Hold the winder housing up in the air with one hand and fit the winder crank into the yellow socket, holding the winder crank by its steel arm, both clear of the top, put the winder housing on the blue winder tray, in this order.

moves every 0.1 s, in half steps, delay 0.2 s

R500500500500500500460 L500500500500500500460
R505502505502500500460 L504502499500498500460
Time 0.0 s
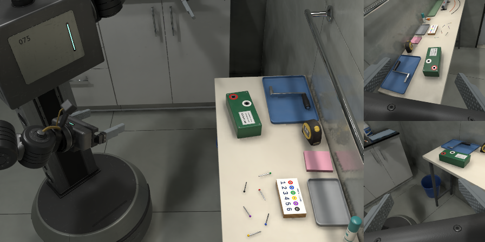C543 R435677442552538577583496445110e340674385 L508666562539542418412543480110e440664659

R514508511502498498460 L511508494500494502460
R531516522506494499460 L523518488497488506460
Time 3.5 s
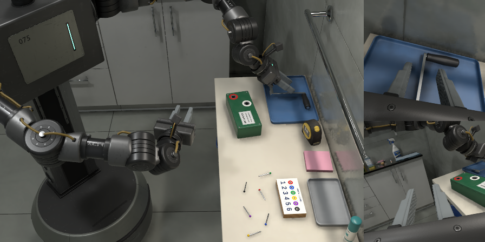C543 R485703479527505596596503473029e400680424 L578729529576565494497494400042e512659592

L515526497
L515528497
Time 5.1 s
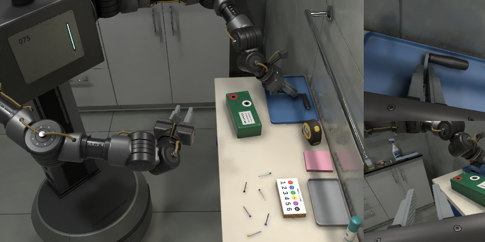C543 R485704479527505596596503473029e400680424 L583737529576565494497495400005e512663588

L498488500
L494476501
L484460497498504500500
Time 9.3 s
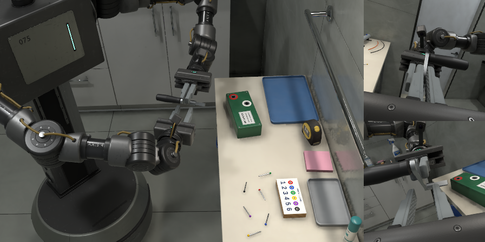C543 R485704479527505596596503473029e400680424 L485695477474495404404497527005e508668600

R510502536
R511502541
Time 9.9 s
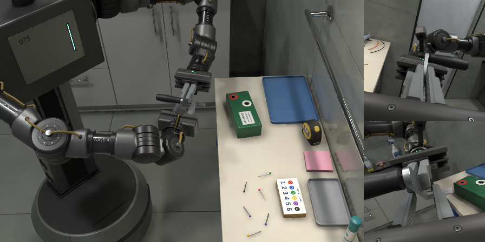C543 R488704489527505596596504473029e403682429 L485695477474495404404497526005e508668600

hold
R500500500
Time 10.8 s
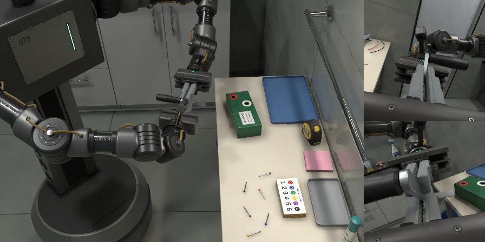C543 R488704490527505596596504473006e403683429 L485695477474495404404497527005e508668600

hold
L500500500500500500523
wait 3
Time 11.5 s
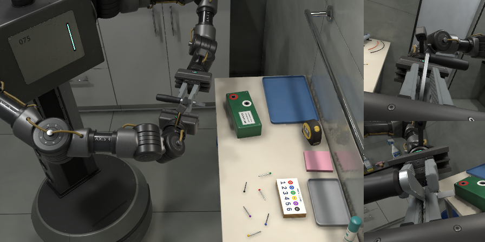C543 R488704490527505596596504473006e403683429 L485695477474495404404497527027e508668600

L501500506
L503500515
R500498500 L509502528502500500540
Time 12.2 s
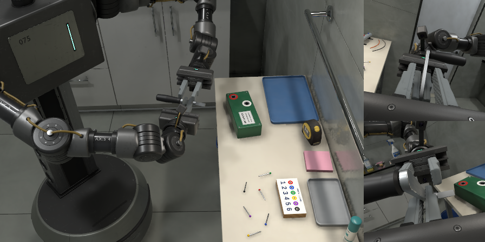C543 R488704490527504596596504473006e403683429 L489696484475498403403496525044e505665608

R496500497496504497500 L559522541533486496540
R491500492493510495500 L564526538537484497530
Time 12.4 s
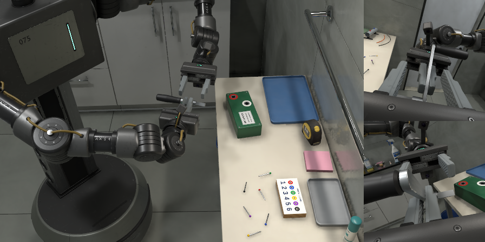C543 R488704490527505596596504473006e403683429 L493698489478506403403495522073e502662614

R488500488487516492500 L565526536537484497500
R483500483482520489500e445542455 L565526536537484497500
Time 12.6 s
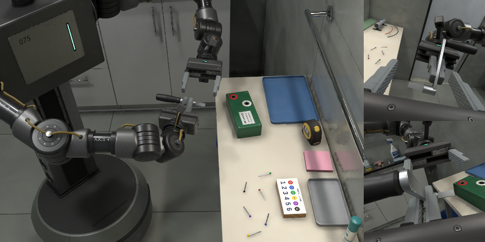C543 R488704490529506596596502471006e400685426 L499700493483518403402494516101e500660618

R482498478476524485500 L565526536538484495500
R480498476475528483500 L564526538540484495500
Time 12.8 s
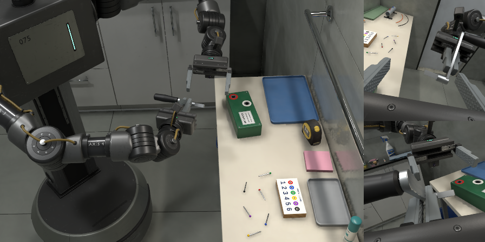C543 R487705489533509594594499467006e398687424 L505702496487527405401493512110e499659620

R480498476477528483500 L564524538540484495500
R480496476479526484500 L562526540537484497500
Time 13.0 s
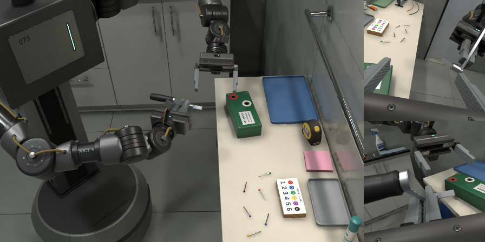C543 R485704486544516588590489458006e388693417 L513706500494542410400494504110e498657621

R481496480480522486500 L560526538535484496500
R486496485484518489500 L555532532533486496500
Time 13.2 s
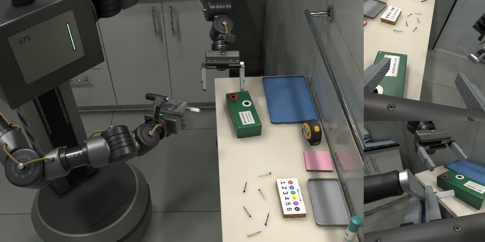C543 R483704484554520582584480450006e382696413 L519708505500554416400495497110e499656621

R490498490489512494500 L547540521529488497500
R495500493494508497500 L533548508521492498500
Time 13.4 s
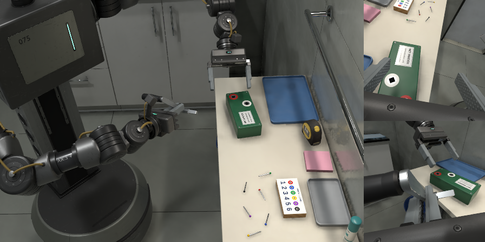C543 R481704482561523576579472445006e379698411 L525711508505564423400497491110e500655619

L521552498513496498500e517500473
R498500500 L509546494e512502480
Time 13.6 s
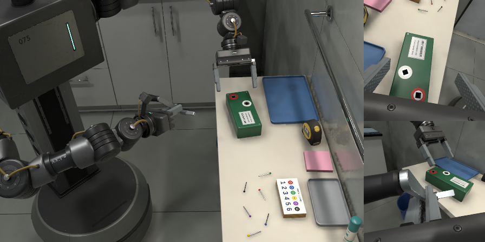C543 R480704481564524573576469443006e377698410 L530715510508571430401499487110e502655616

L503530492e509502485
R498498500498500500500 L501520496
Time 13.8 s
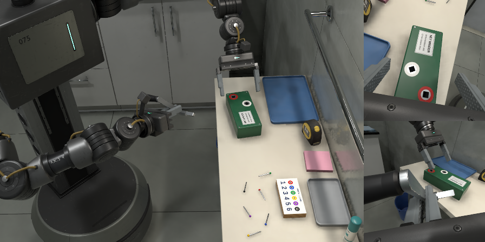C543 R481704481565525572576469443006e377698410 L531720510509573432401499486110e503655614

hold
hold
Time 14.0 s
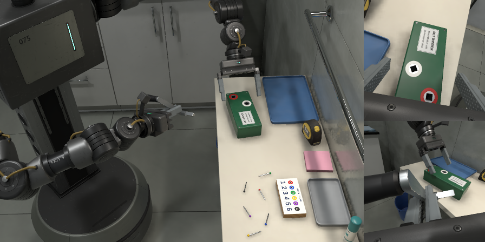C543 R480704481565525572576469443006e377698410 L532723509509573432401500486110e504655612

hold
hold
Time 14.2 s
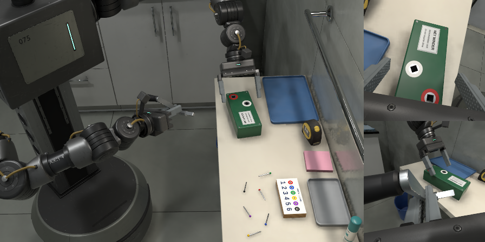C543 R480704481565525572576468443006e377698410 L532724509509573432401500486110e504656612

hold
L498498500
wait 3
L498506498
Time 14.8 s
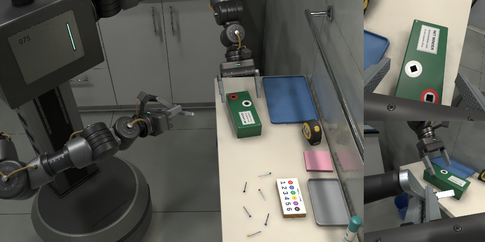C543 R480704481565525572576468443006e377698410 L532724509509573432401500486110e504656612

L499516496
L499530494
L501540492
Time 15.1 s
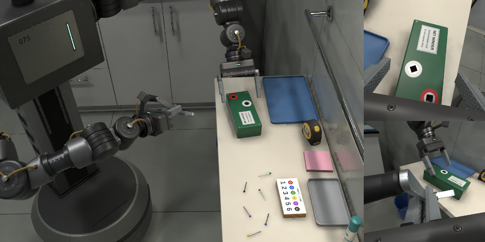C543 R480704481565525572576468443006e377698410 L532725509509573432401500486110e504656612

L502544490
L502538490
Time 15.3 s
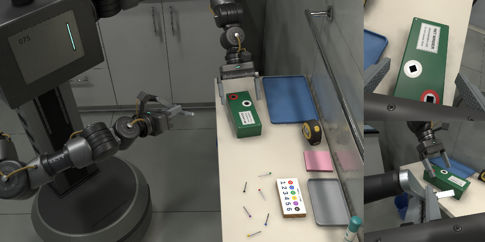C543 R480704481565525572576468443006e377698410 L532728508509573432401500486110e505657610

L499526492
L499514496
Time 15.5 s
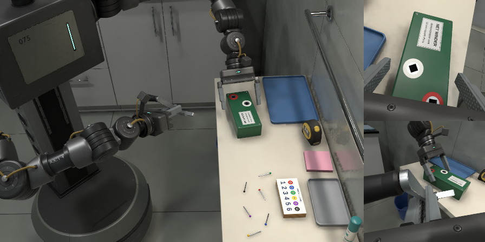C543 R480704481565525572576468443006e377698410 L532732507509573432401500486110e505658609

L498506498
hold
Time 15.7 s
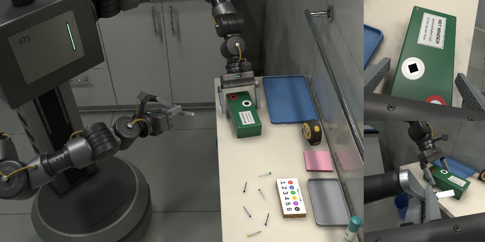C543 R480704481565525572576468443006e377698410 L532735506509573432401500486110e506659607

hold
hold
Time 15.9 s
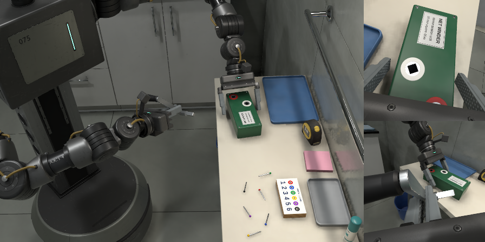C543 R480704481565525572576468443006e377698410 L532736506509573432401500486110e506659607

L500498500500500500460
L500498500500500500460
L500498500500498500460
L500500500500500500460
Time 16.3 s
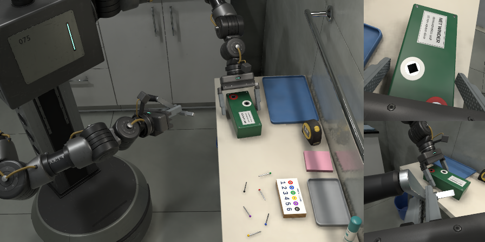C543 R480704481565525572576468443006e377698410 L532736506509573432401500486110e506659607

L500500500500500500460
L498500500500500500460
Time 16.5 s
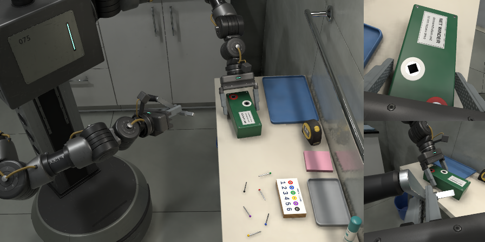C543 R480704481565525572576468443006e377698410 L532736506510573432401500486085e506659607

L498500500500500500490
L498500500500500500490
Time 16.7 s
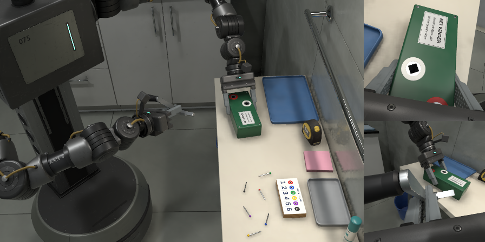C543 R480704481565525572576468443006e377698410 L532736506510573432401500486080e506659607

L498494500500500500490
L498484500
L497470495500498502500
L496454489497496506500
